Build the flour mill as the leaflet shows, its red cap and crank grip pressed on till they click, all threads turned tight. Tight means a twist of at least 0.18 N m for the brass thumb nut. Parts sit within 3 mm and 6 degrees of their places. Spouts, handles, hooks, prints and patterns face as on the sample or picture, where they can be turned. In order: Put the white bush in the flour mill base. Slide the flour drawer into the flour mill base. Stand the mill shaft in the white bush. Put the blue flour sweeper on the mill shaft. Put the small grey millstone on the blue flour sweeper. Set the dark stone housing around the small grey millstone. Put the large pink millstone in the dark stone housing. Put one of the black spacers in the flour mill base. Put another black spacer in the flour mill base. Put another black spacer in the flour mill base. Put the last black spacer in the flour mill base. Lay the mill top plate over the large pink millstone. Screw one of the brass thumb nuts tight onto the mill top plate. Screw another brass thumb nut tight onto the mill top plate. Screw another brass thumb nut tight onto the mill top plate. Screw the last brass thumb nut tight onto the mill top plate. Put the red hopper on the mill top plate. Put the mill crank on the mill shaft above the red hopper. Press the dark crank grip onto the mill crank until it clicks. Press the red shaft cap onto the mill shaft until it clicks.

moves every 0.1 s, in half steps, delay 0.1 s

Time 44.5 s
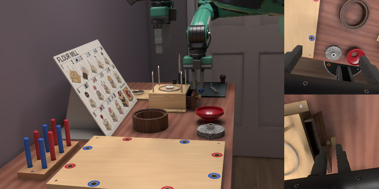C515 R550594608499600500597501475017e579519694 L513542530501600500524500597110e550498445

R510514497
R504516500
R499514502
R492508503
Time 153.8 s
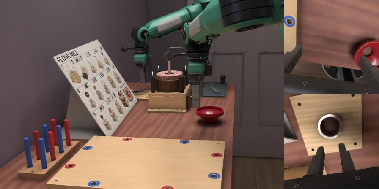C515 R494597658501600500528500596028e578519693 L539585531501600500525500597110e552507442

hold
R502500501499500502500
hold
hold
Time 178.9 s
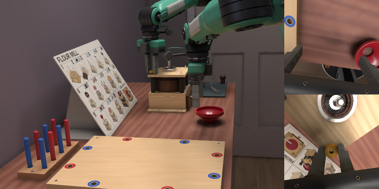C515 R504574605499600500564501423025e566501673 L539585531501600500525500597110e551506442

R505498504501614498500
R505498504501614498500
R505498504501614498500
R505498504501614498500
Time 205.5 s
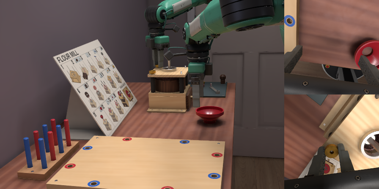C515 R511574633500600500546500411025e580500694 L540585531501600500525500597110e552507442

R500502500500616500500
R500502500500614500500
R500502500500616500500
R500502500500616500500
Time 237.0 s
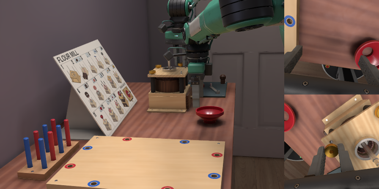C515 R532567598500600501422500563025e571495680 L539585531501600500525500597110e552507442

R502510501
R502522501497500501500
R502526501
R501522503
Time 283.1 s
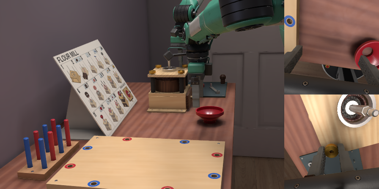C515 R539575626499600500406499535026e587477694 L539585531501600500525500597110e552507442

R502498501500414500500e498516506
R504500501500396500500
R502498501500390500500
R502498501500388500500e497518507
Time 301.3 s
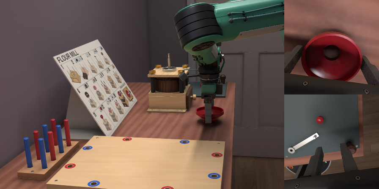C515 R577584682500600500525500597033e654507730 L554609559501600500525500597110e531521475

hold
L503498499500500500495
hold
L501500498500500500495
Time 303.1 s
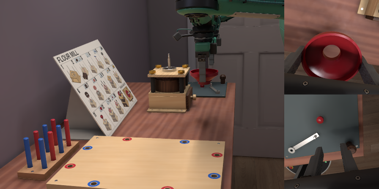C515 R577584681500600500525500597033e653507730 L549572567501600499525500597099e531500477

L461428571e490464563
L459438576e490472569
L455446581e491480578
L453456587e492486581
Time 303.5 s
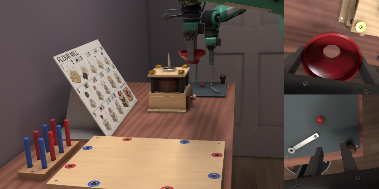C515 R577584682500600500525500597033e653507730 L541557582501600499525501597099e530492490

L452466589e495490584
L450474590502500501500e497496589
L450482588e500502588
L457492576
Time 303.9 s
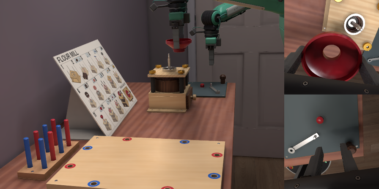C515 R577584682500600500525500597033e653507730 L531549602502600499525501597099e529489509

L466504558
L480522533
L491540512
L500558500
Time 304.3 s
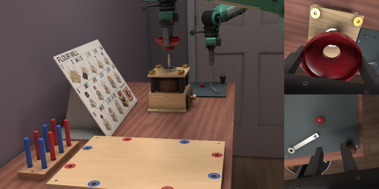C515 R577584682500600500525500597033e653507730 L523551615502600499525501597099e529491522

R501498496 L501568496
L501554496
L501534498
L503514499
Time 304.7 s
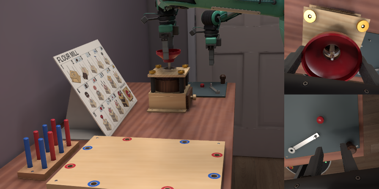C515 R577584681500600500525500597033e653507730 L523563615502600499525500597099e528498523

hold
L501498496
hold
hold
hold
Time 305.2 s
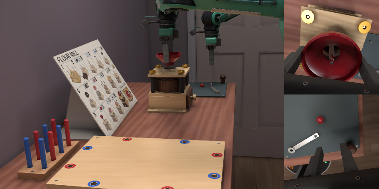C515 R577584681500600500525500597033e653507730 L523565616501600500525500597099e527499523

L503506497
L503516497501500498500
L503522497
L501520498
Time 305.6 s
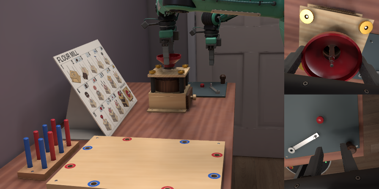C515 R577584681500600500525500597033e653507730 L523568616502600500525500597099e527500523

L503518499
L503514499500500500500
hold
hold
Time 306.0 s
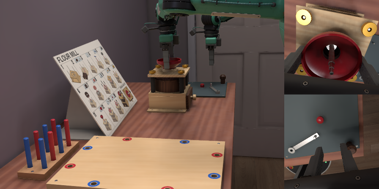C515 R577584681500600500525500597033e653507730 L523572616502600499525500597099e527502523

hold
L501502498500500500510
L501502498500500500509
hold
L501498496
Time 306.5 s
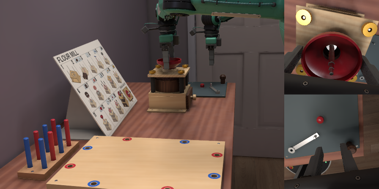C515 R577584681500600500525500597033e653507730 L523572616502600499525500597108e527503523

hold
hold
hold
hold
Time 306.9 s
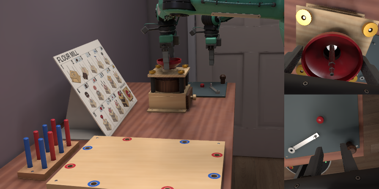C515 R577584681500600500525500597033e653507730 L523572615502600499525500597108e527503523

R501500496500504500494 L501486498
R501502492500508500500 L501474498
R502504484500516500500 L501454498e504474501
R501506477500524500500 L502440494e505466498
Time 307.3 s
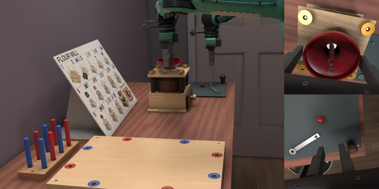C515 R577585681500600500529500596027e653507730 L523569616502600499525500597108e527501523

R500510472500530500500 L504438480
R501512470502534501500 L507450460
R500512468502536501500 L508462432
R501512466500536500500 L511474407
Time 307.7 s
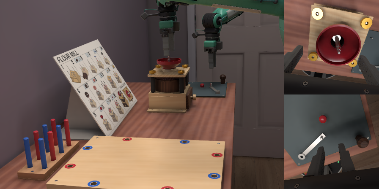C515 R577588675499600501550500587027e648507730 L524557610502600499525500597108e528495519

R499512465500536500500 L514484394
R501514466500538500500 L515492390500500500500
R500514468500538500500 L515498392e513496397
R500514468500536500500 L514502394500500500500e518498400
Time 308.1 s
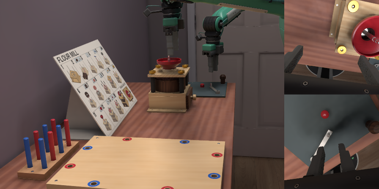C515 R576591668500600501571500570027e642507729 L526554588502600500525500597108e528493498

R500514468500536500500 L515506392e523504397
R502514467500536500500 L514508389e530510398
R501514466500536500500 L514508389
R501512466500536500500 L515510392
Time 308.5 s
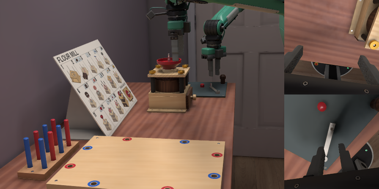C515 R576594662500600500587500549027e634507728 L528556566501600500525500597108e533493475

R500512468500536500500 L515512392499500502500
R499512470499536502500 L514512394
R500512472499532502500 L513512406e553518415
R503510477500528500500 L510510420e548514433
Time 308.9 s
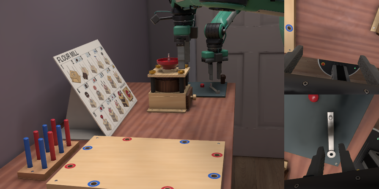C515 R576597655499600500597501524027e627509726 L531558543501600500525500597108e544497453

R501508486500520500500 L507506445e535508456
R501504492500512500500 L505504465
L503502486
hold
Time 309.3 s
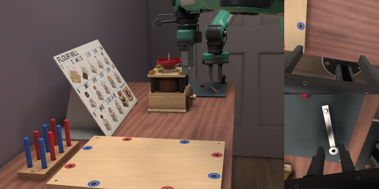C515 R576599652500600500599500511027e623510725 L532560533501600500525500597108e552499442

hold
hold
R501498498
L503498499
hold
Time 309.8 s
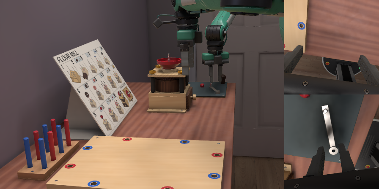C515 R576599652500600500599500512027e623510725 L532560533501600500525500597108e552499442

hold
hold
R502510501
R502522501 L502498501
R504538500e483510493
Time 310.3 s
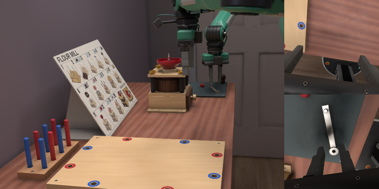C515 R576600652500600500599500512027e623511725 L532560533501600500525500597108e552499442

R504546500
R502540501 L503498499
R502528501
R503512499
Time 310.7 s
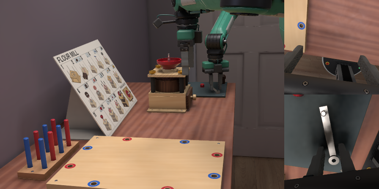C515 R576609652500600500599500512027e620514724 L532560533501600500525500597108e552500442

hold
hold
hold
R500500500500500500473
hold
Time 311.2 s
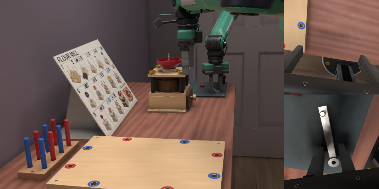C515 R576610652500600500599500512027e620515724 L532560533501600500525500597108e552500442

hold
hold
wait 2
R503488499
R503474499
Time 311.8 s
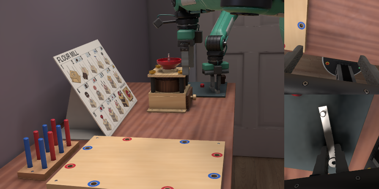C515 R576610652500600500599500512013e620515724 L532560533501600500525500597108e552500442

R503450499
R501428498500502500500
R486410492502506501500e501460498
R470406484502510501500e482456491
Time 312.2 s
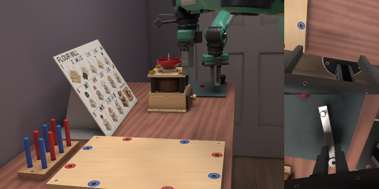C515 R575598652499600500599501511013e623511725 L532560533501600500525500597108e552500442

R450408474500512500500e461452480
R440418468500512500500
R433424463500512500500
R430428459500514500500
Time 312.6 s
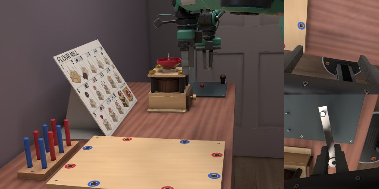C515 R564580646499600501600501502013e616501721 L532560533501600500525500597108e552499442

R426432460500514500500
R424436459500514500500
R420438458499514502500e436464449
R419440455499514502500
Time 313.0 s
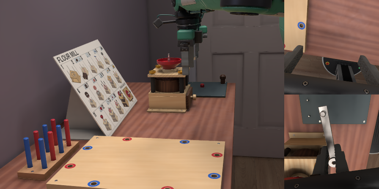C515 R548566638500600500600500492013e603494713 L532560533501600500525500597108e552499442

R420446458500514500500
R422450458500514500500
R430462464501514503500
R445474470501512503500
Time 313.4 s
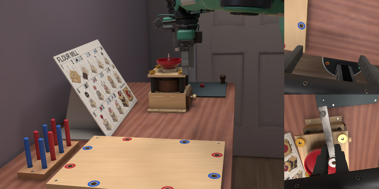C515 R531555628500600500598500481013e590488701 L532560533501600500525500597108e552499442

R468492483499510502500
R488506493
R498508499
hold
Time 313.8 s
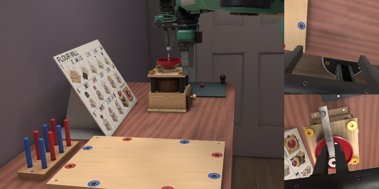C515 R524554625499600500597501476013e585487695 L532560533501600500525500597108e552499442

R502498501500502500500
hold
hold
hold
hold
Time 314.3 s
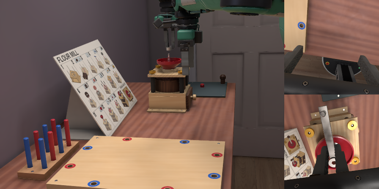C515 R524554625500600500597501475013e584487695 L532560533501600500525500597108e552499442

R505498504
hold
hold
hold
R500504494
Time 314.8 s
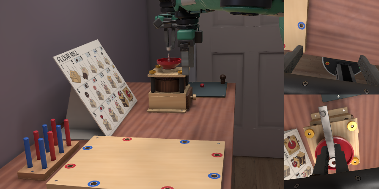C515 R524554625500600500597501475013e585487696 L532560533501600500525500597108e552499442

R500508489
R500510485
R499508487e487500484
R499508491
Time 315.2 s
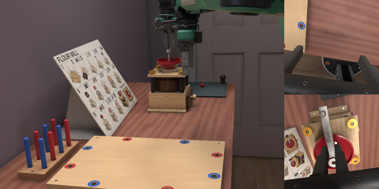C515 R524556623500600500597500475013e583488694 L532560533501600500525500597108e552499442

R501508496
R503512499
R504514501
R504514501
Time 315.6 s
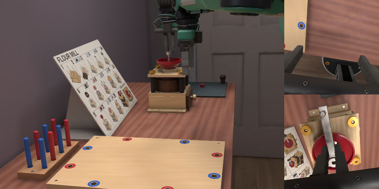C515 R523558622500600500597500475013e582488693 L532560533501600500525500597108e552499442

R502512501
hold
hold
hold
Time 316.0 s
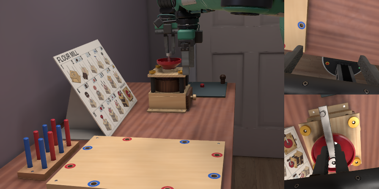C515 R523559622499600500597501475013e582489693 L532560533501600500525500597108e552499442

R504502501503500499500
R504498501505500498500
R502496501
R502498501
R502504501
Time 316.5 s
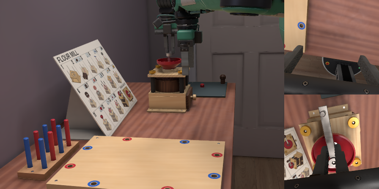C515 R523559622500600502597500475013e581489692 L532560533501600500525500597108e552500442

R504508501
R504506501
hold
hold
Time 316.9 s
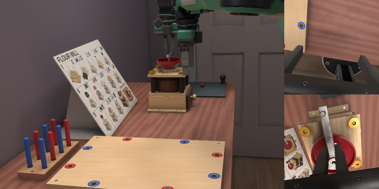C515 R523561622500600502597500475013e581489692 L532560533501600500525500597108e552499442

hold
R502502501
R502506501
R502510501
R502508501
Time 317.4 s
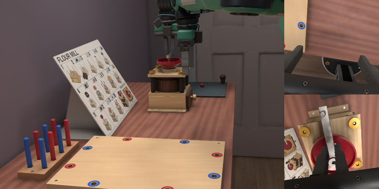C515 R523561622500600502597500475013e581490692 L532560533501600500525500597108e552499442

R502504501
hold
hold
R502498501500500500500
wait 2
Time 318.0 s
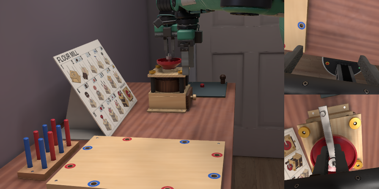C515 R523562622500600501597500475013e581491692 L532560533501600500525500597108e552499442

hold
R502498501500500500531
hold
hold
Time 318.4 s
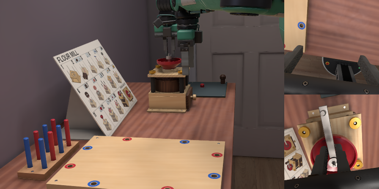C515 R523562622500600501597500475027e581491692 L532560533501600500525500597108e552499442

hold
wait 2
R504492501
R506480502
R508462507502492501500
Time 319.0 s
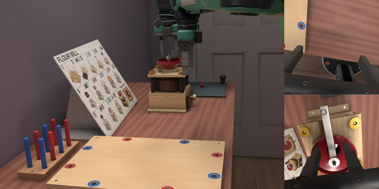C515 R523562622500600501597500475044e581490692 L532560533501600500525500597108e552499442

R516450515500482500500
R531456530500474500500
R548470547500468500500
R562488561500464500500
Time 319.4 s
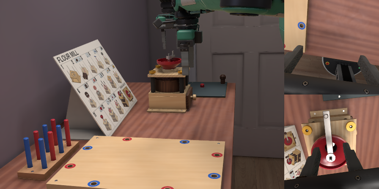C515 R526553625500600502599501486044e585487696 L532560533501600500525500597108e552499442

R568500568498464499500e567510563
R572512569500466500500e572516563
R573520570500466500500e575522560
R573528570501466498500e579526557
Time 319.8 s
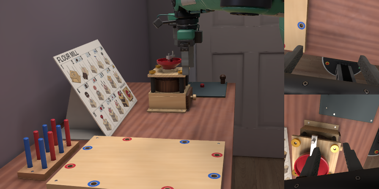C515 R540553638499600501599501512044e599489709 L532560533501600500525500597108e552499442

R571532571501468498500
R572536569501468498500
R570538567498470499500
R570542567500470500500
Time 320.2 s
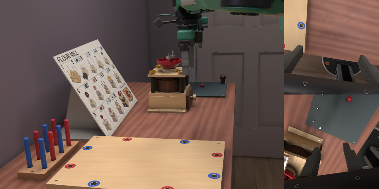C515 R555560653499600501593500536044e618495721 L532560533501600500525500597108e552499442

R569544566500472500500
R567546565501472498500
R567550565501472498500e594528518
R566552562500470500500
